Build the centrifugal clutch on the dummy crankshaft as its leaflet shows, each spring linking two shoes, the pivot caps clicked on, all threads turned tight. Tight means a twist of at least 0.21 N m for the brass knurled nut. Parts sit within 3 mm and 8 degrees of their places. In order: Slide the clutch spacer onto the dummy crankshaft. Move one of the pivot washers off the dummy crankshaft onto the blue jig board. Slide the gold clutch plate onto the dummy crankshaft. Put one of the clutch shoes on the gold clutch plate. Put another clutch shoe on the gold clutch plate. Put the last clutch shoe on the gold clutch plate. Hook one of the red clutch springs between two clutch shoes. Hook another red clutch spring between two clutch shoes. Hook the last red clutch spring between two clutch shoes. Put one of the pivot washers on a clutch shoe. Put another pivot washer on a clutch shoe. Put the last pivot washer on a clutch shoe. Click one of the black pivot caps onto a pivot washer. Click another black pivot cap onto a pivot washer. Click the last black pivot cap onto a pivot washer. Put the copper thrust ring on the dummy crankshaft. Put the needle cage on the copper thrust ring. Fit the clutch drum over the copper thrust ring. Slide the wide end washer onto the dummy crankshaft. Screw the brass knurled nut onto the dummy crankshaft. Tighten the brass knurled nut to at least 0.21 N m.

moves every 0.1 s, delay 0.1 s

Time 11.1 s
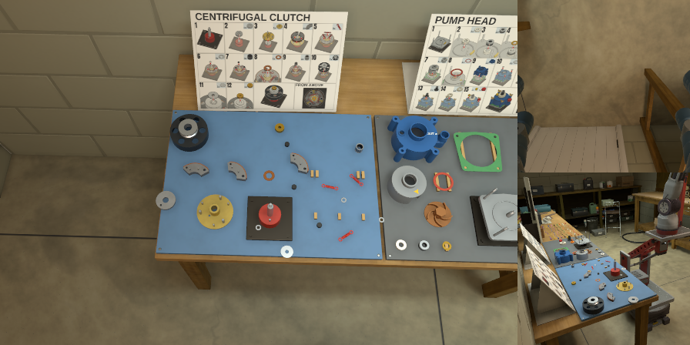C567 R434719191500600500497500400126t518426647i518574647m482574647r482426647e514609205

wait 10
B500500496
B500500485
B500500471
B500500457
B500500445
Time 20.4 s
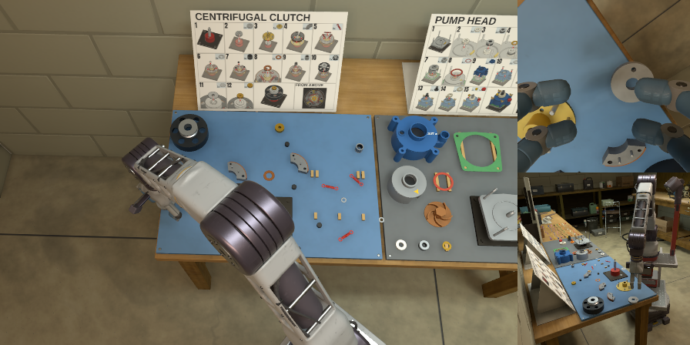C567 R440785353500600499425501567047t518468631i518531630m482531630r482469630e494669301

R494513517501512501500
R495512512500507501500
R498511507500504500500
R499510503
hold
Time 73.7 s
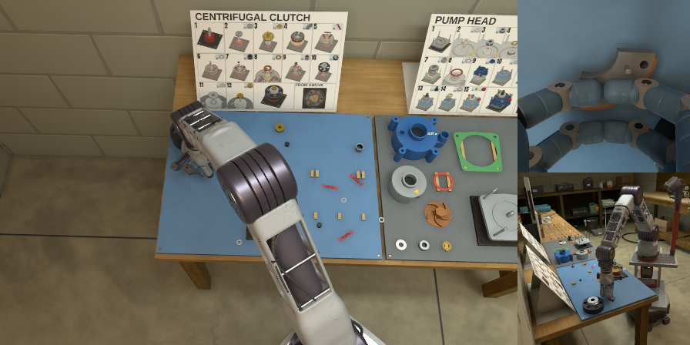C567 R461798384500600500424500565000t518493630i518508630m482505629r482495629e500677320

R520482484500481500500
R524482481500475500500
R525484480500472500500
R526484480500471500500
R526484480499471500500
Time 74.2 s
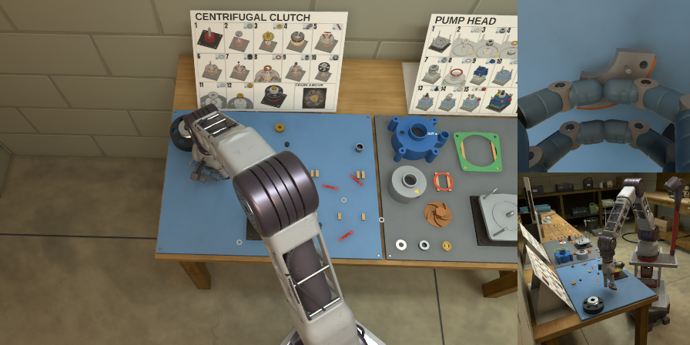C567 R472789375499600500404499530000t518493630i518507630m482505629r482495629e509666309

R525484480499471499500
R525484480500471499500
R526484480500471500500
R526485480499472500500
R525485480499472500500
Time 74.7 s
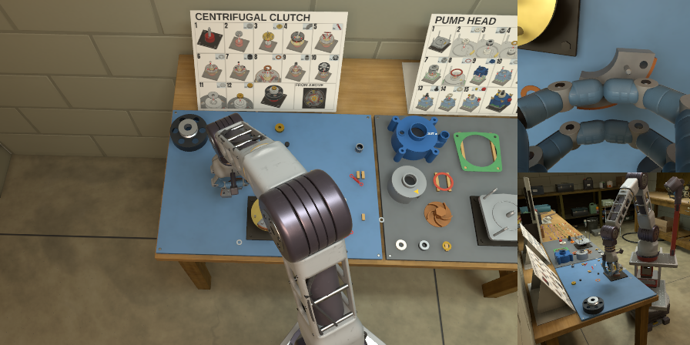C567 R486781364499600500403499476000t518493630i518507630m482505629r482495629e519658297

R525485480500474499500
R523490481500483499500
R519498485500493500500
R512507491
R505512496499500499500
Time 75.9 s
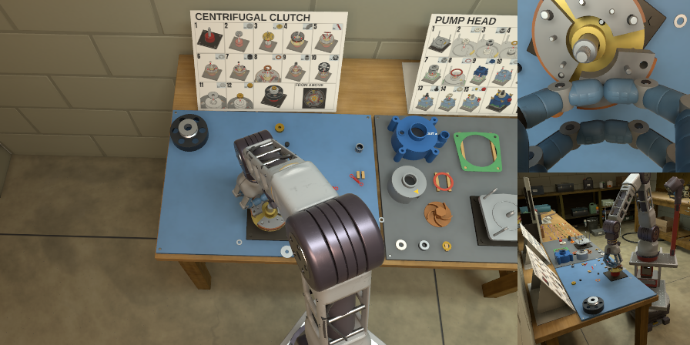C567 R499780354500600499415500447000t518493630i518507630m482505629r482495629e525654290

R500503500499498502500i500478483
R500505500
R500505500
R500505500
R500505499
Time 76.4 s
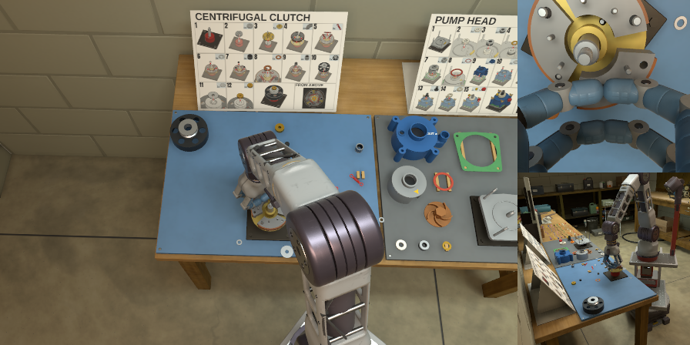C567 R499782354497600498417497445000t518493630i518507630m482505629r482495629e525655291

R500505500
R500505500
R500505500
R500504500
R500504500
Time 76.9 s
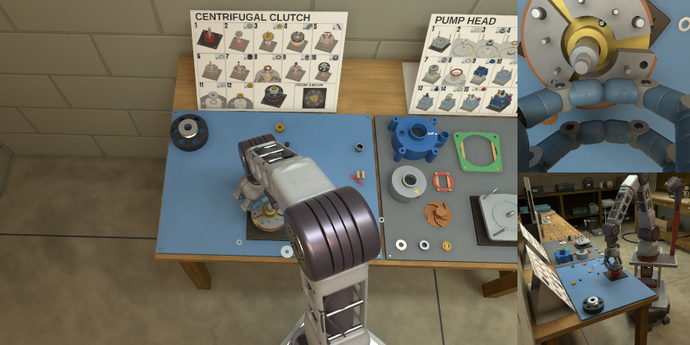C567 R499785354497600498417497445000t518493630i518507630m482505629r482495629e524655293

R500505500
R500505500t500510493i500482488m500483489r500517489
R500503500t500504498i500493497m500494497r500506497
Rt500499500i500500501m500499500r500501500
Ri500501500m500500499r500499500
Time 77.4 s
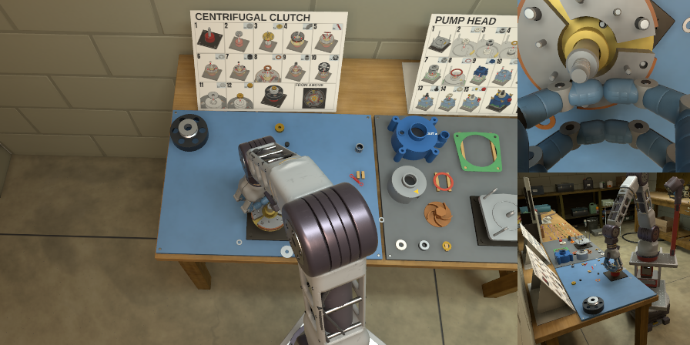C567 R499787354497600498417497445000t518493630i518508631m482506630r482495630e524656294

Rm500500499
Rt500499499i500501499m500500499r500500499
Rt500497499i500503499m500502499r500498499
Rt500493500i500506500m500506500r500494500
Rt500493500r500494500
Rt500494501i500503500m500505501r500495501
hold
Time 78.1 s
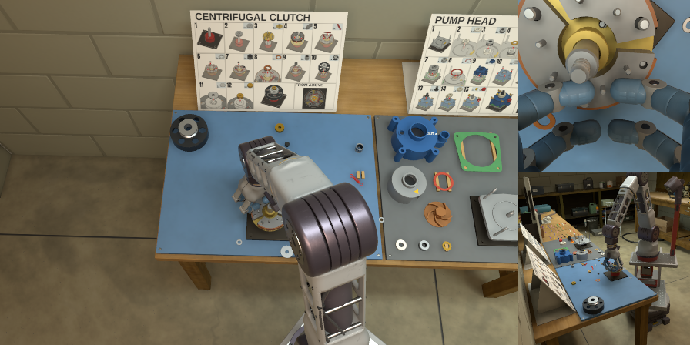C567 R499787354497600498417497445014t518484630i518514631m482512630r482488630e524656294

hold
Rt500500501
hold
Rt500501501
R500499500t500501501
R500493500t500501501
R500484500t500498500i500502500m500503500r500497500
R503471500t500495499i500506500m500506500r500493500
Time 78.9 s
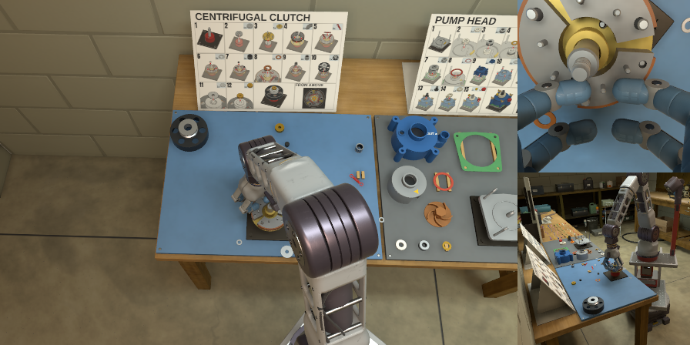C567 R499785354497600498417497445015t518484631i518515630m482514631r482486631e525655292

R508464498t500492499i500509500m500509500r500491500
R519468494t500490501i500511500m500511500r500489500
R530479491500501500500t500490501i500511500m500512500r500489500
R541493488500501499500t500493501i500508500r500491500
R548505486r500495500
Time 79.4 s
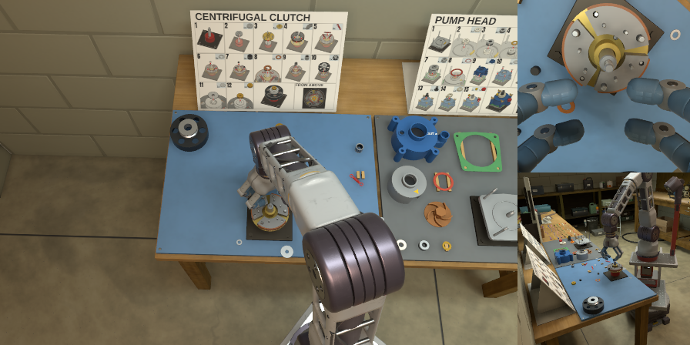C567 R509770351497600499416497445041t518471632i518528630m482528631r482472631e532650279

R550513485500500499500
R549518485t500500499
R548522485501501499500
R547524486501501498500
R546526486
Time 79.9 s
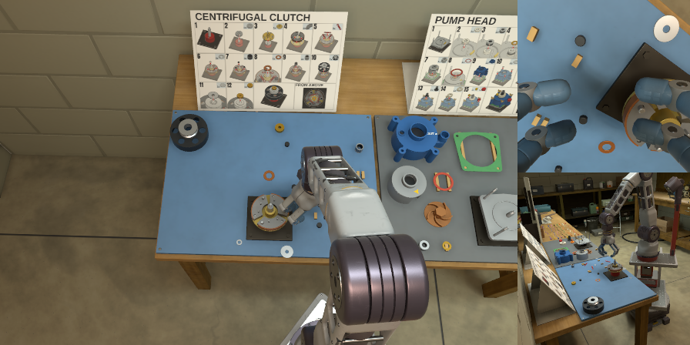C567 R535779343498600500416498446046t518469631i518531630m482531631r482469631e538650277

R544528487
R538530489
R529530491
R516526495
R506520498
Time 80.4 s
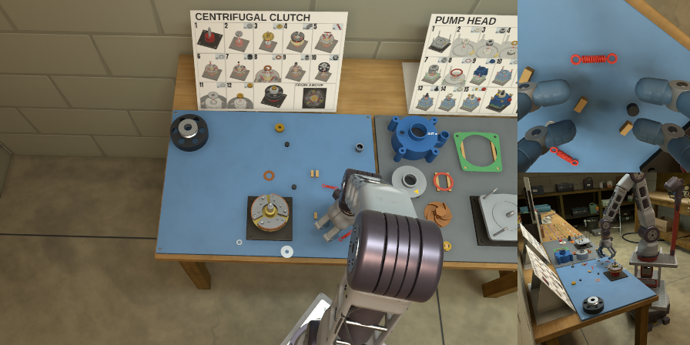C567 R555794337498600500416498446046t518469631i518531630m482531631r482469631e545653288

R501511500
hold
R500500500500500499500
R500500500
hold
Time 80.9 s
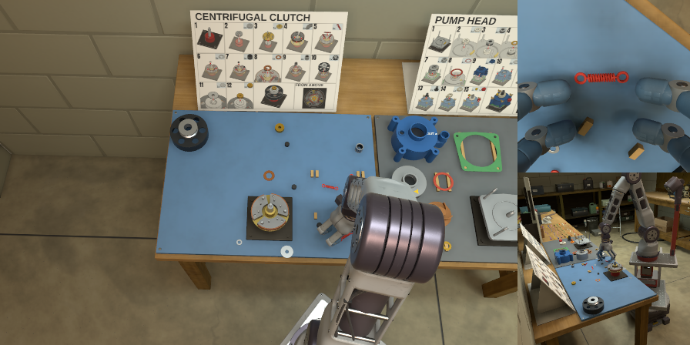C567 R555798337500600500416500446046t518469631i518531630m482531631r482469631e546654291

R500501500
R500507500
R500513501
R499513501
R499509500
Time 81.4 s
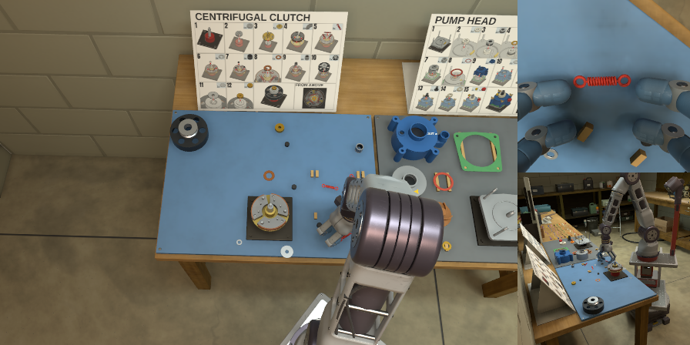C567 R555801337500600500416500446046t518469631i518531630m482531631r482469631e546655294

R500505499
hold
hold
Ri500498500m500499500r500501500
Rt500504500i500495500m500495500r500505500
hold
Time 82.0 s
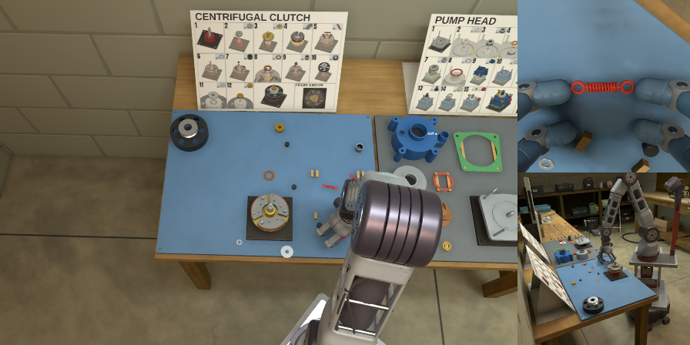C567 R555803337500600500416500446045t518469631i518530630m482531630r482469630e547656296

Rt500501500i500501500m500495500r500505500
Rt500501500i500499500m500499500r500501500
Rt500503499i500495499m500498499r500502499
hold
Rt500504499m500498499r500502499
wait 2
R500493500
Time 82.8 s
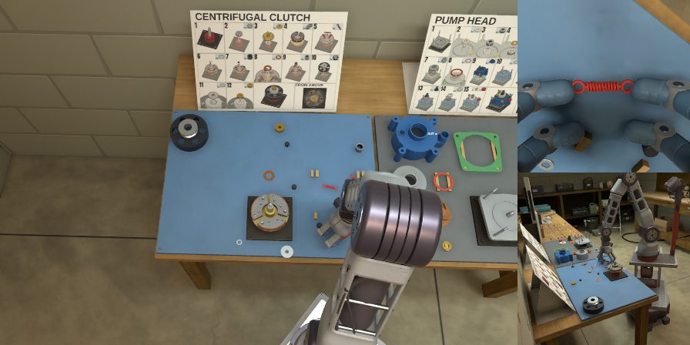C567 R555803337500600500416500446041t518471630i518529630m482524629r482476629e547656296

R498485501
R491476504500501500500
R482469507500503500500
R472466511500505500500
R464468514500507500500i500495498m500499500r500501500
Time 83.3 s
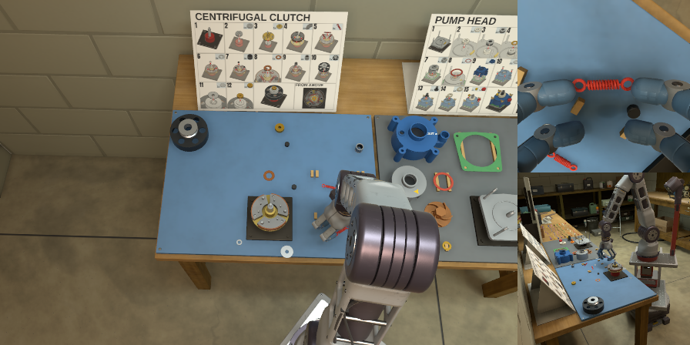C567 R548790340500600500414500450040t518472630i518528631m482524629r482476629e541652284

R459471515500508500500
R458473516500508501500
R457475516500508501500
R456476516500508501500
R455479517500508501500
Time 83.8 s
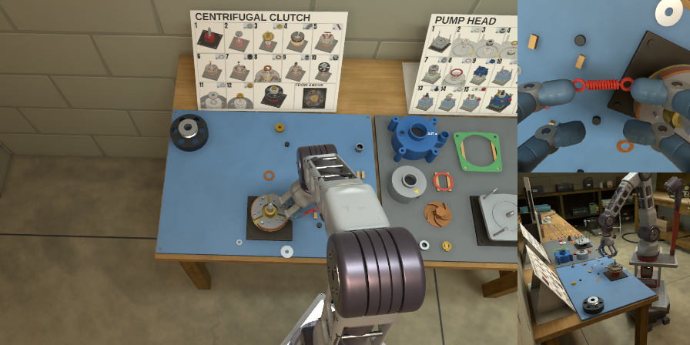C567 R525775348500600500407500463040t518472631i518528630m482523629r482477629e535650278

R455484518500508501500
R459495516500507501500
R465505513500505501500
R477518508
R488527504
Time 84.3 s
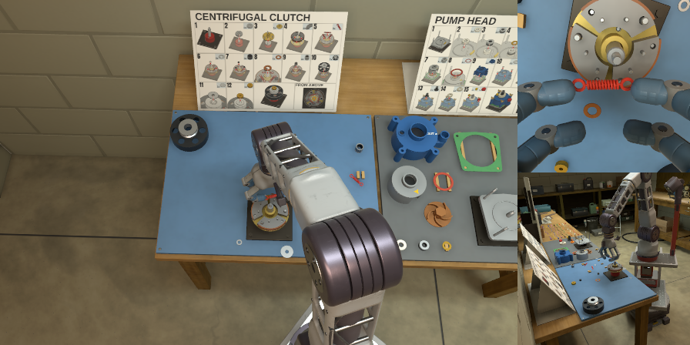C567 R505775356500600500404500473040t518472631i518528630m482523629r482477629e528653286

R496526502
R499519501
R500510500
hold
hold
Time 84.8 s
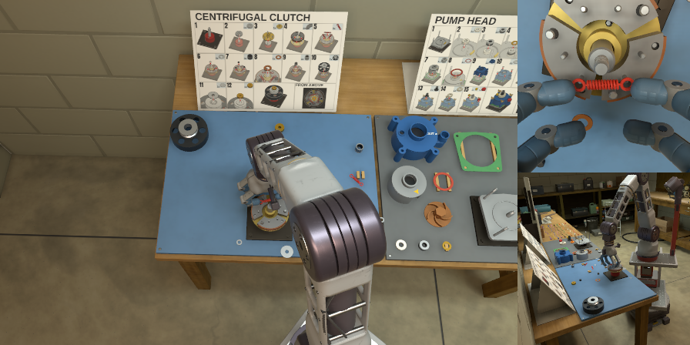C567 R504783356500600500404499473040t518472631i518528630m482523629r482477629e526655292

hold
R500501500
R500502500500501500500
R500502500
R500503500
R500504500
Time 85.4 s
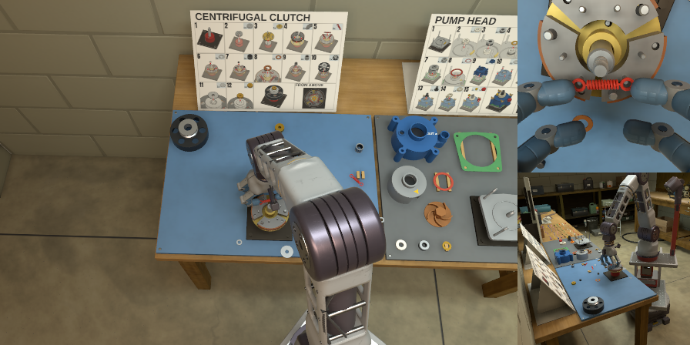C567 R504784356499600500403499474040t518472631i518528630m482523629r482477629e526655293

R500504500
R500503500
R500504501
Rt500502499i500498499
R500501500t500501500i500499500
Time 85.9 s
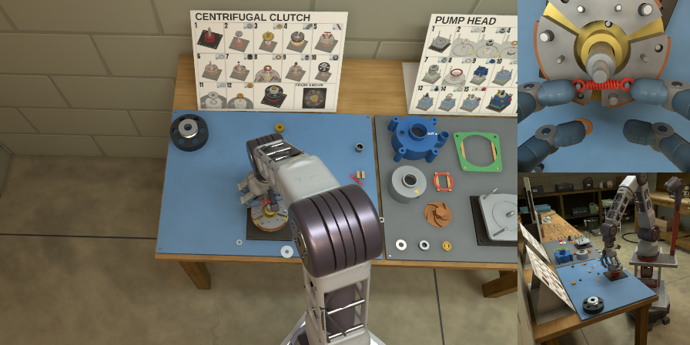C567 R504786356500600500403499474040t518472631i518528630m482523629r482477629e525656294

Rt500499500i500501500m500501500r500499500
hold
Rt500498500i500502500m500502500r500498500
Rt500498500i500502500m500502500r500498500
Rt500498500i500503500m500505501r500495501
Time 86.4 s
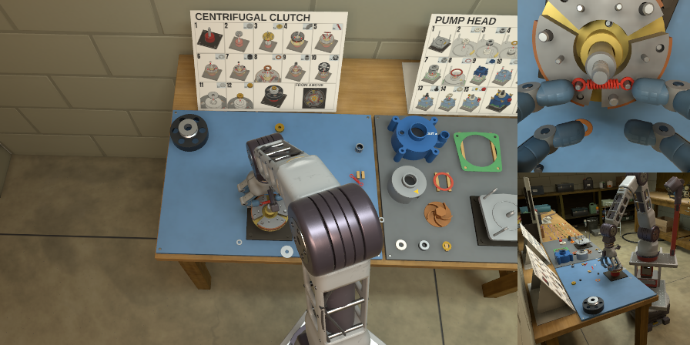C567 R504786356499600500403499474043t518470631i518529630m482525629r482475629e526656294

Ri500501500m500505501r500495501
hold
Rm500503501r500497501
hold
Rt500501500
hold
R500496500t500499500i500501500m500501500r500499500
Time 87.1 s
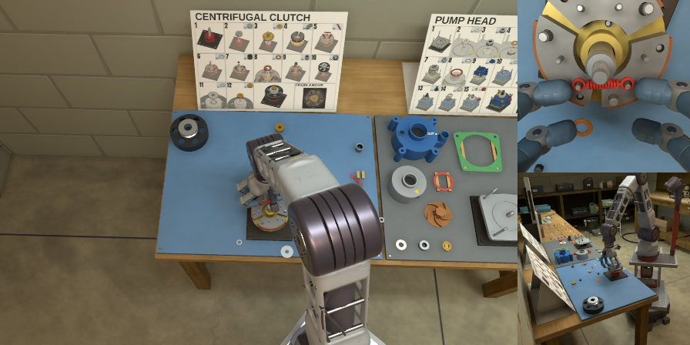C567 R504786356499600500403499474045t518470631i518531630m482530631r482470631e526656294

R500488500t500499500
R505482502500501500500
R514480505500503500500
R527486508500509500500
R540496512500517500500
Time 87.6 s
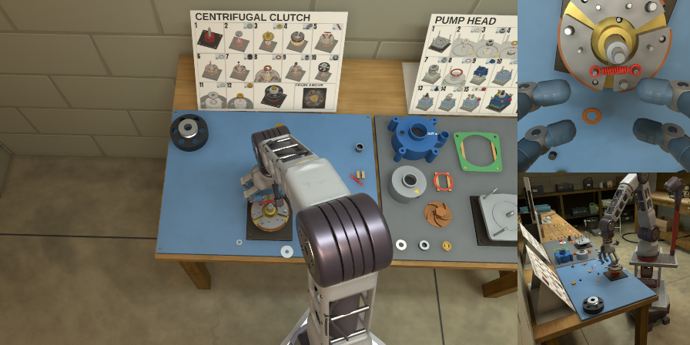C567 R510778358499600500402499480047t518469631i518531630m482531631r482469631e529654289

R548506515499522499500
R550510515500524499500
R550512515500525499500
R551513515500526500500
R551514516500526499500
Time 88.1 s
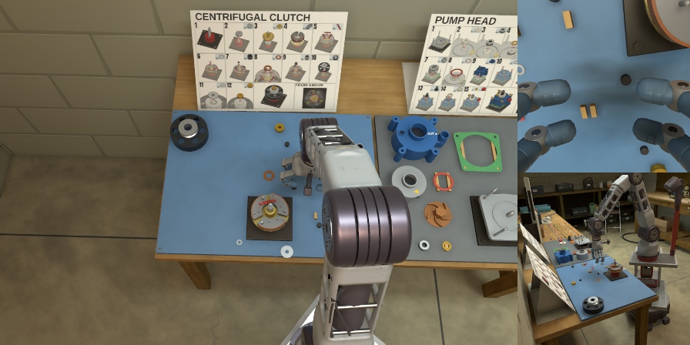C567 R537783366499600499403499525047t518469631i518531630m482531631r482469631e538656298

R551512515500526499500
R550513515500525499500
R550513515501525499500
R547515514500522499500
R541518513500517499500
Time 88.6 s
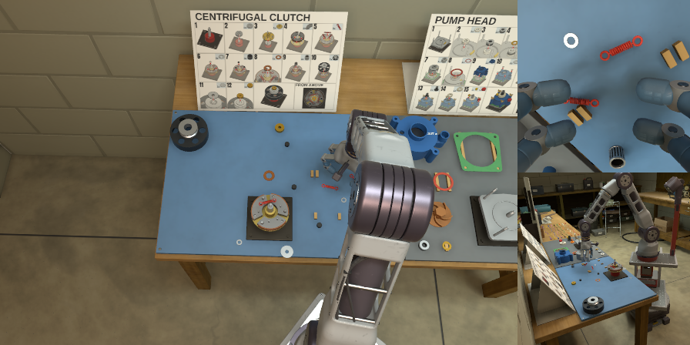C567 R564790374499600499425500566047t518469631i518531630m482531631r482469631e550662308

R529520510500510499500
R515518505501504499500
R505513501
R501506500
R500501499500500500500
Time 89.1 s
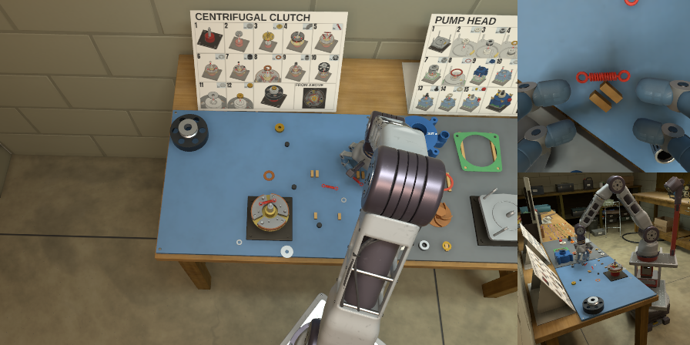C567 R572798377500600500431500572047t518469631i518531630m482531631r482469631e555667315

hold
hold
R499507500500499500500
R499513501
R500514501
R500509500
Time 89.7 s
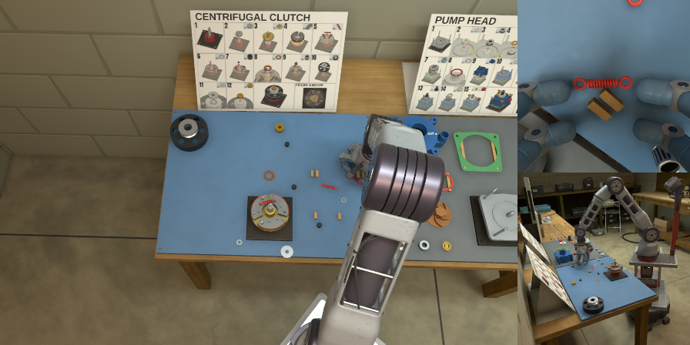C567 R572802377500600500430500572047t518469631i518531630m482531631r482469631e556669317

hold
R500501500
R500501500t500501500i500499500m500498500r500502500
Rt500504500i500495500m500495500r500505500
hold
Rt500501500i500500501m500495500r500505500
Rt500501500i500499500m500499500r500501500
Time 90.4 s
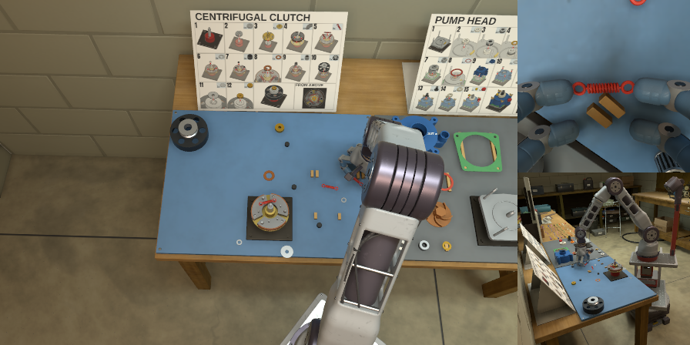C567 R572803377500600500430500572043t518471631i518529630m482527630r482473630e556669318

Rt500503499i500496499m500498499r500502499
hold
Rt500504499i500495499m500498499r500503499
hold
Rr500501500
Rm500499500
R500500500
R500493500
R498486499
R489478493
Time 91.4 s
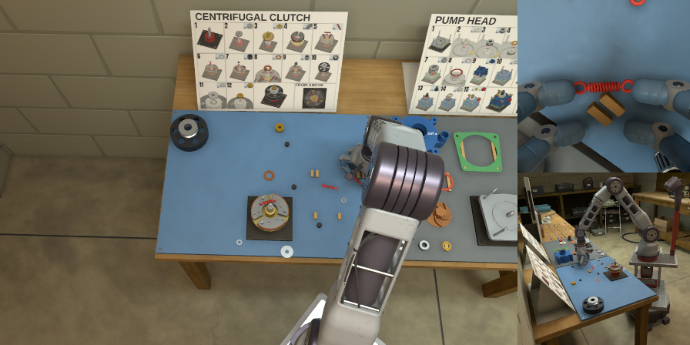C567 R572801377500600500430500572040t518472631i518528630m482523629r482477629e555668316

R478474486500502500500
R467475480500510500500
R460480475500519500500
R456484473500525500500
R456486472499528500500
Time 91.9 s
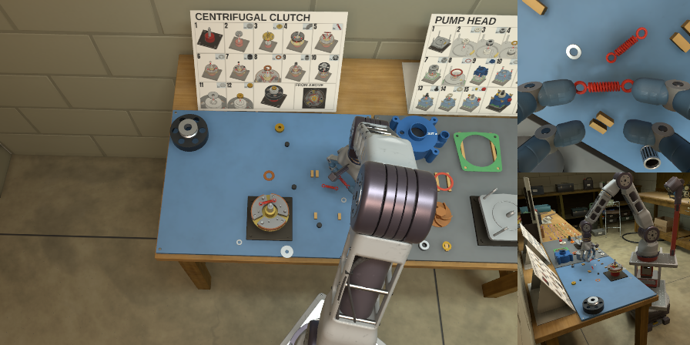C567 R556789367500600500446500584040t518472631i518528630m482523629r482477629e545658301

R455488472499529501500
R455489471500529501500
R455491471500529501500
R456492472500529501500
R459493475499526500500
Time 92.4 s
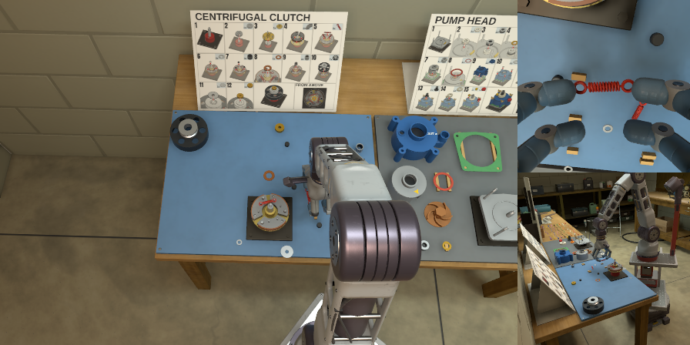C567 R532783352500600500497500600040t518472631i518528630m482523629r482477629e536652285

R464495478499521500500
R474500484500513501500
R484504490500506501500
R493504496
R498501499
